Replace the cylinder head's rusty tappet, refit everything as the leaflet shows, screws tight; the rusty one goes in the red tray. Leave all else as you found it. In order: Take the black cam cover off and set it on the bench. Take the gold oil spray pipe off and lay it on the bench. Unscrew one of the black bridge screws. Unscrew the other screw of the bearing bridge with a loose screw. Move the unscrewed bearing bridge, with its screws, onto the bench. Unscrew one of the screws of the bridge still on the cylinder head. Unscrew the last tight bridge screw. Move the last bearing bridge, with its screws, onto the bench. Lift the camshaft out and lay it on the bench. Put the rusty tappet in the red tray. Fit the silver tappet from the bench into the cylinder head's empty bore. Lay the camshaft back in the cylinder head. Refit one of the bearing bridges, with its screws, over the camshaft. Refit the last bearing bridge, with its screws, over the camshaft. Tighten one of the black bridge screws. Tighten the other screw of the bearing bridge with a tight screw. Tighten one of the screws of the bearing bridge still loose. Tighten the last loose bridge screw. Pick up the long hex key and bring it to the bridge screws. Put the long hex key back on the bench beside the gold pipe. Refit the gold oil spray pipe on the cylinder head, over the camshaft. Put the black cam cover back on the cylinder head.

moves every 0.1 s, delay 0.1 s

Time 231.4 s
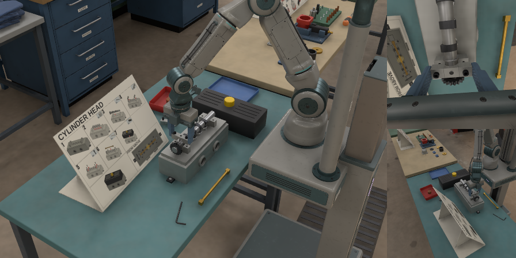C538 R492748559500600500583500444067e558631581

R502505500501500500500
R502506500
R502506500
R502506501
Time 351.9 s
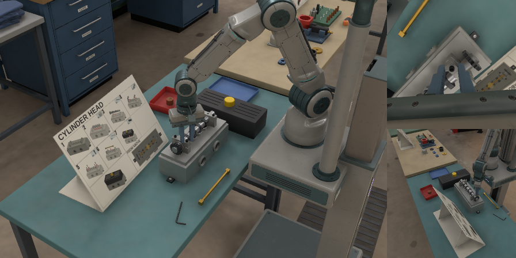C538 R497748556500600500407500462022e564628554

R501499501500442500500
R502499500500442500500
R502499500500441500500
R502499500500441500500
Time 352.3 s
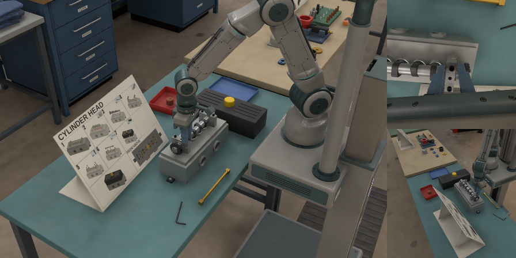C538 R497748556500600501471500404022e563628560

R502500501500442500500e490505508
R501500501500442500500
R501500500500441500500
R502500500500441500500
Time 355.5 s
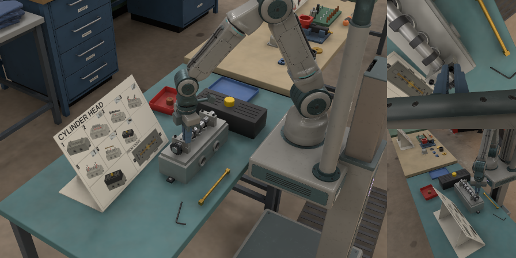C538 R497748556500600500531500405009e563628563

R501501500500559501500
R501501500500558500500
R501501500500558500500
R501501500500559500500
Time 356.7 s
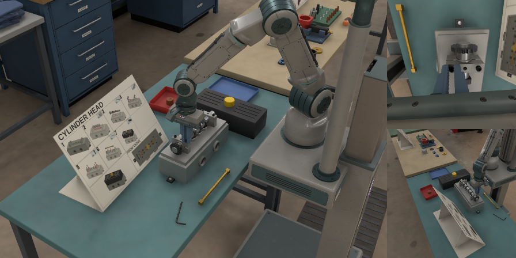C538 R497748555500600500411500545009e564630547

R502500500500441500500
R502500500500441500500
R501500500500441500500
R501499500500442500500
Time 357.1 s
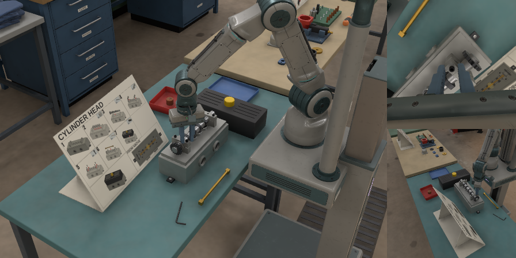C538 R497748556500600500407500462022e564628554

R501499500500442500500
R502499500500441500500
R502499500500441500500
R502499500500441500500e490504508
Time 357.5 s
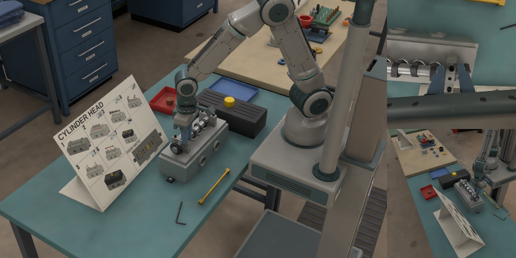C538 R497748556500600500471500404022e563628560

R501500501500442500500
R501500500500442500500
R502500501500441500500
R502500501500441500500
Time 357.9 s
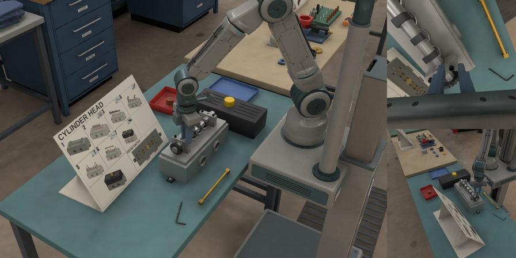C538 R497748555500600500556500417022e563627565

R502500500500441500500
R501501500500441500500
R501501500500442500500
R501500501500442500500
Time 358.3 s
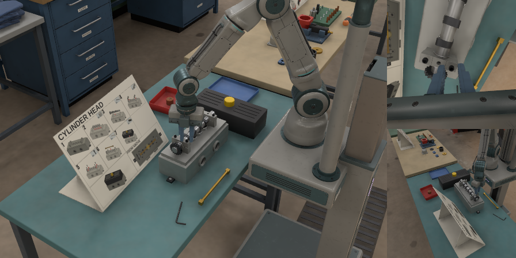C538 R497748555500600500600500493022e562628570

R502500501500441500500e490506511
R502501500500441501500
R502501500500441501500
R501501501500442500500
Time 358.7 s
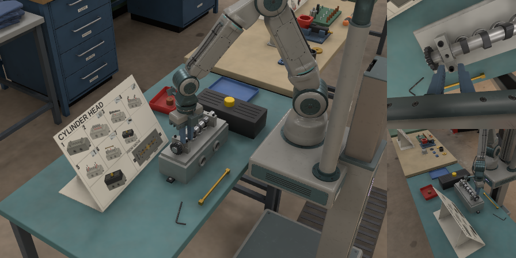C538 R497748555500600500569500573022e561629575

R502502501500446500500
R502501500500466500500
R502500500500488500500
hold
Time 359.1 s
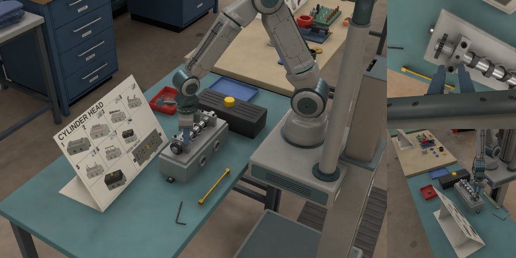C538 R497748556500600500502500600022e560630581

hold
R501500500500525500478
R502500500500550500500
R502500501500558501500
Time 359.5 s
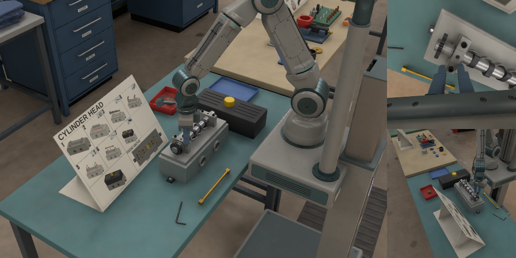C538 R497748555500600500515500599009e560630580

R502500500500559501500
R502500500500559500500
R502500500500559500500
R502501500500558500500
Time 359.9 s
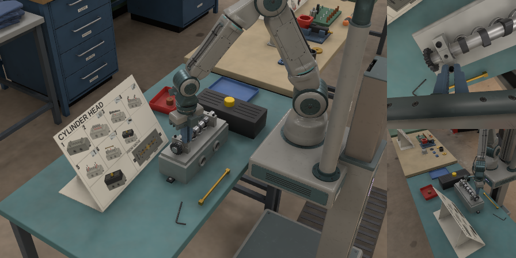C538 R497748556500600500586500550009e561628574

R502501500500558500500
R501501500500559500500e493504484
R501501500500559500500
R501501500500558501500
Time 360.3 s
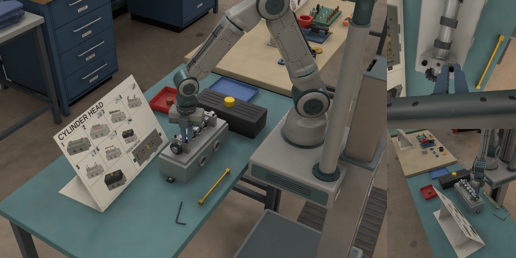C538 R497748556500600500593500464008e562628568

R501501500500558501500
R501501500500559501500
R501501500500559500500
R501501500500559500500
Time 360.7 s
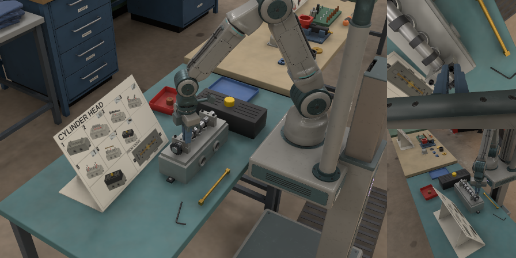C538 R497748556500600500531500405008e563628563

R501501500500559501500
R501501500500558501500
R501501500500558501500e492506482
R501501500500559500500
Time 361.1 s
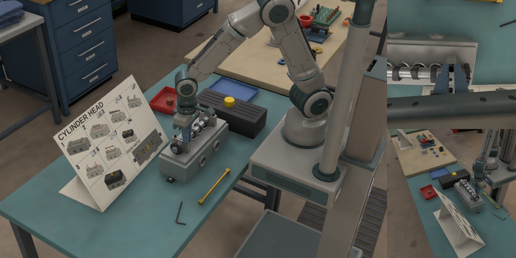C538 R497748555500600500446500416008e563628558

R501501500500559500500
R501501501500559500500
R502501501500559501500
R502501501501558501500
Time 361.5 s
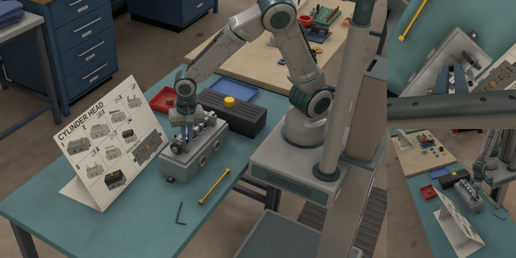C538 R497748555500600500401500490008e564629551

R502501500501558500500
R502501500500559500500
R502501500500555500500e492511477
R502501500500534500500
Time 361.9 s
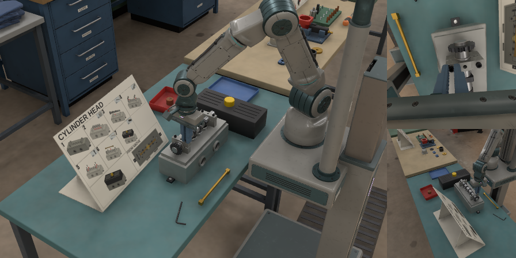C538 R497748555500600500430500571008e565630545

hold
hold
R502501500500500500500
hold
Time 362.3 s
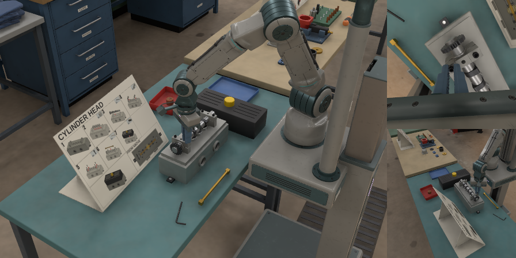C538 R497748556500600500454500589008e565631541

hold
R502501500500475500514
R502501500500450500500
R502501501500441500500
R502501501500441500500
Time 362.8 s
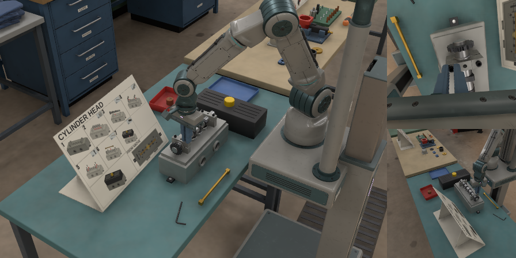C538 R497748555500600500419500558008e564630545

R502500501500441500500
R502500501500441500500
R502499501500441500500
R501498500500441500500
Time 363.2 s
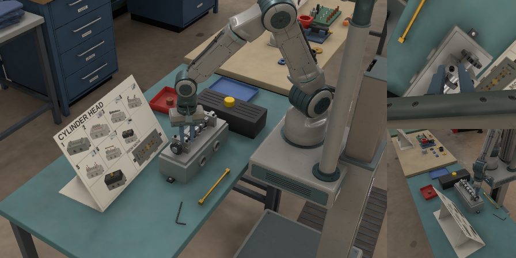C538 R497748556500600501404500473022e564629552

R501499500500442500500
R501501500500442499500
R502502500500441499500e488505507
R502502500500445500500
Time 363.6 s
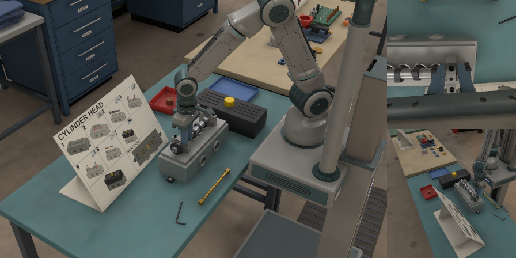C538 R497748556500600501461501408022e564628558

R502501500500466500500
hold
R501500500500498500500
hold
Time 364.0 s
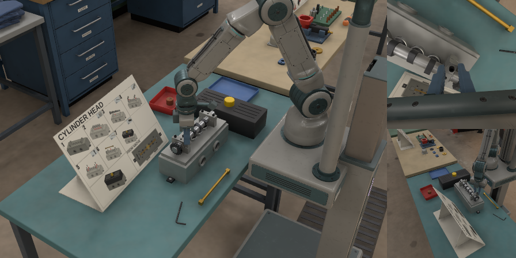C538 R497748556500600501501501400022e563628561

hold
R502501501500525500478
R502501500500550501500
R502500500500559501500
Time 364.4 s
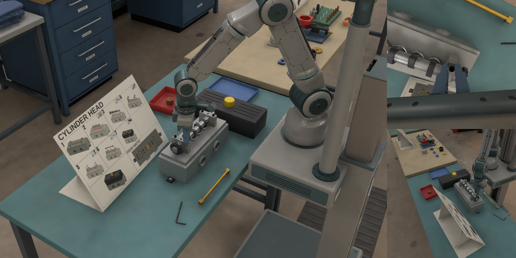C538 R497748556500600500476500403009e563628560

R502500500500559500500
R502500500500559500500
R502500500500559500500
R502500500500559501500
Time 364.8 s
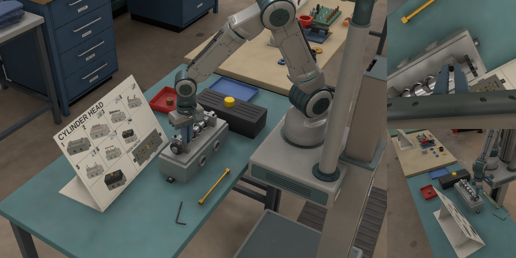C538 R497748556500600500409500458009e564628554

R502500500500556501500e493508480
R502500500500542500500
R502500500500527500500
R502501501500521500500
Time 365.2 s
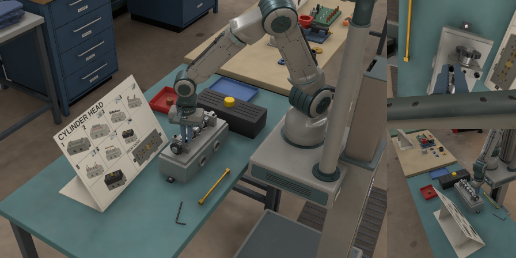C538 R497748555500600500404500528008e564629548

R502501501500519500500
R502501500500519500500
R502501500500520500500
R502500500500492500500
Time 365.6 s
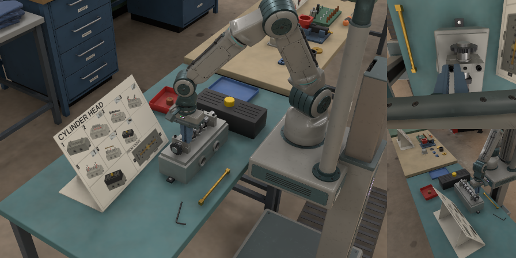C538 R497748556500600500417500555008e564630546

hold
hold
hold
hold
R502500501500500500514
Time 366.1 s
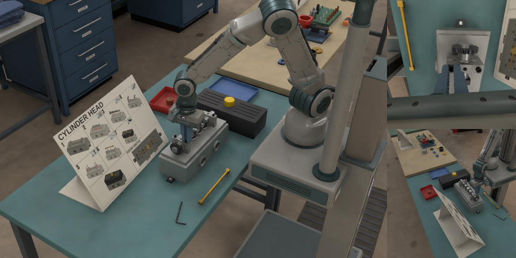C538 R497748556500600500411500546008e564630547

hold
hold
hold
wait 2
R501491498
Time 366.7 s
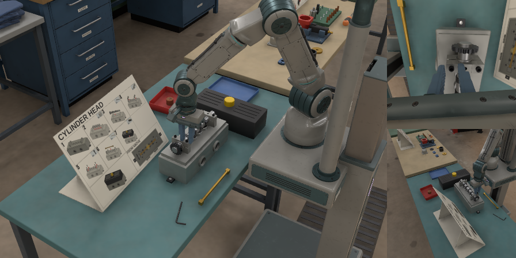C538 R497748556500600500411500546022e564630547

R501482496500499500500
R501483489500498500500
R499490482500497500500
R497498472500497500500
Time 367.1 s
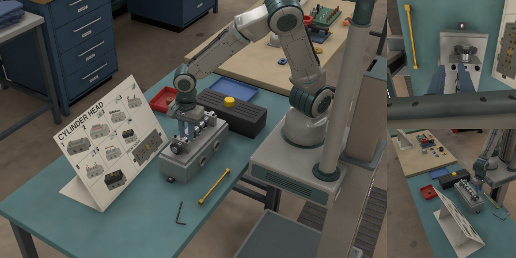C538 R497742552500600500410500544022e568628547

R497505465500496500494
R496512458500495501500
R495518453500495501500
R494523449500494500500
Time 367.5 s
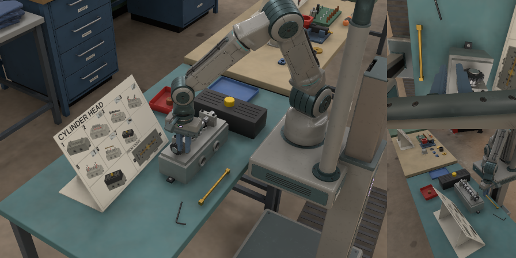C538 R494745536500600500408500538016e566630541

R494526449500494500500
R495529451499494500500
R496531454499494500500
R496532461499495501500
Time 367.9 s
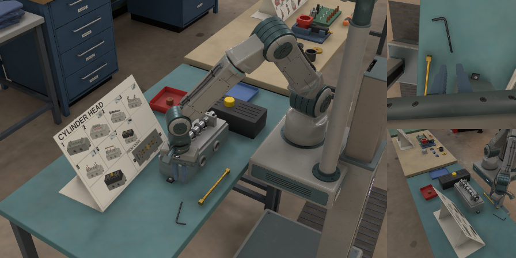C538 R491757514501600500404501529016e560639529

R496532468499496501500
R498531477499496501500
R499530484500496501500
R500525491500497500500
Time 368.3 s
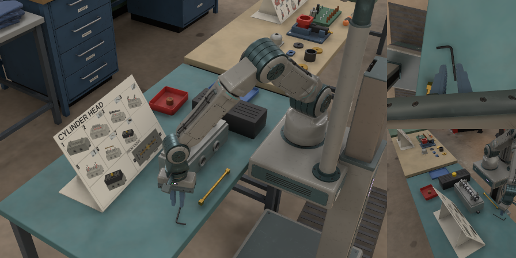C538 R489771501500600500403500523016e553650520

R501519496499498500500
R502511499
hold
hold
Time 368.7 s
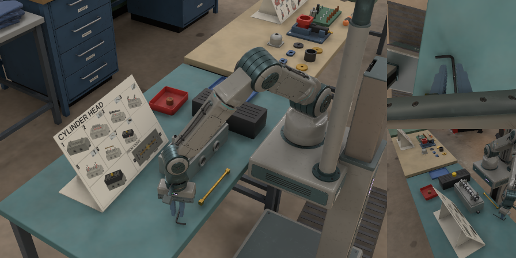C538 R488778499500600500402500520016e550655517

hold
R501500501
R501502502
R501504503
R501505503
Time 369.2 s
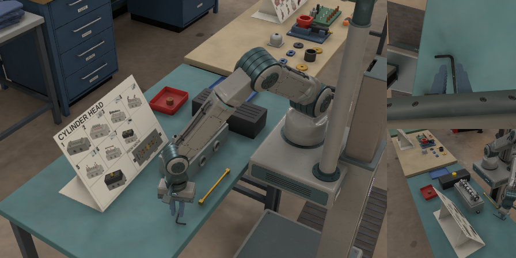C538 R488778500500600500402500521016e549655517

R500506502
R501506502
R501506502
R501505502
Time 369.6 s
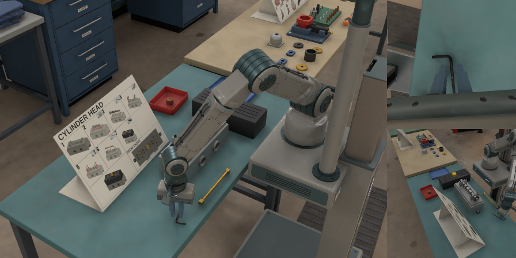C538 R488781501500600500402500521016e548656517

R501505501
R502506500
R502506500
R501506500
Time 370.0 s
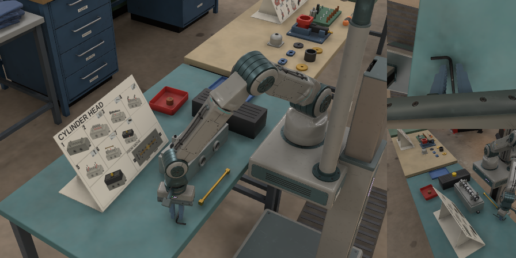C538 R488783501500600500402500520016e547658517

R501506500
R502506501
R502500501
hold
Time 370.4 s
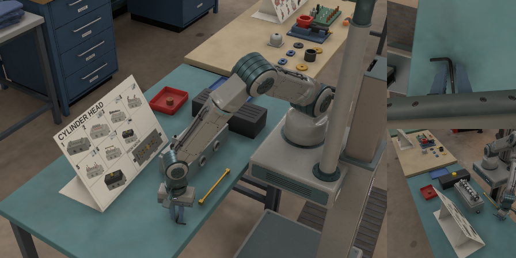C538 R488784501500600500402500520016e546659516

R501500500
hold
hold
hold
hold
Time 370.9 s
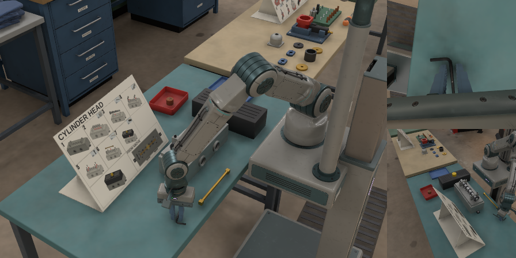C538 R488784501500600500402500520016e546659516

R501500501500501500484
hold
R502500500
R502500500
hold
